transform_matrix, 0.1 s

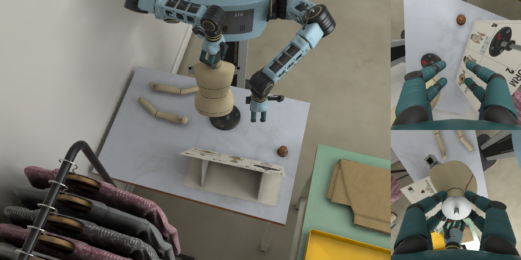R 363 -66 1238, 1 -1 -100, -81 59 -1, 29, tips 20 -22 130, 19 22 131, -19 26 131, -19 -24 131. L 502 100 1062, 0 0 -100, 100 1 0, 34, tips 19 25 131, 19 -25 131, -19 -25 131, -19 25 131. Base. Camera 1323 -46 2531, -46 -6 -89, -1 100 -6
right matrix: -0.593 -0.805 0.011 0.363 -0.805 0.593 -0.008 -0.066 0.000 -0.014 -1.000 1.238; gripper: 0.029; thumb: 0.020 -0.022 0.130; index: 0.019 0.022 0.131; middle: -0.019 0.026 0.131; ring: -0.019 -0.024 0.131
left matrix: -0.006 1.000 -0.001 0.502 1.000 0.006 -0.002 0.100 -0.002 -0.001 -1.000 1.062; gripper: 0.034; thumb: 0.019 0.025 0.131; index: 0.019 -0.025 0.131; middle: -0.019 -0.025 0.131; ring: -0.019 0.025 0.131
base: 0.000 0.000 0.000

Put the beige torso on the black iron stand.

right matrix: -0.736 -0.677 0.009 0.344 -0.677 0.736 -0.001 -0.033 -0.006 -0.007 -1.000 1.234; gripper: 0.014; thumb: 0.019 0.002 0.119; index: 0.019 -0.014 0.111; middle: -0.019 -0.013 0.111; ring: -0.018 0.015 0.110
left gripper: 0.035; index: 0.019 -0.026 0.131; middle: -0.019 -0.026 0.131
